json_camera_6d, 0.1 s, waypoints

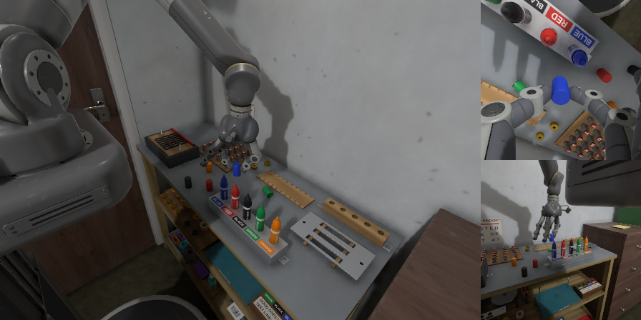R -10 15 748, -6 82 57, -94 -23 23, 19, tips 0 -23 176, 30 101 174, 0 20 178, -30 99 175. Base. Camera 584, 2 -83 -55
{"arm": {"position": [-0.010, 0.015, 0.748], "rotation": [-0.322, 0.526, -0.787, -0.945, -0.228, 0.234], "gripper": 0.019, "thumb": [0.000, -0.023, 0.176], "index": [0.030, 0.101, 0.174], "middle": [0.000, 0.020, 0.178], "ring": [-0.030, 0.099, 0.175]}, "base": [0.000, 0.000, 0.000]}

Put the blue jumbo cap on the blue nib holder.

{"arm": {"position": [-0.044, 0.005, 0.714], "rotation": [-0.213, 0.538, -0.816, -0.975, -0.171, 0.142], "gripper": 0.005, "thumb": [0.000, -0.011, 0.172], "index": [0.030, 0.098, 0.175], "middle": [0.000, 0.002, 0.171], "ring": [-0.030, 0.097, 0.176]}, "base": [0.000, 0.000, 0.000]}
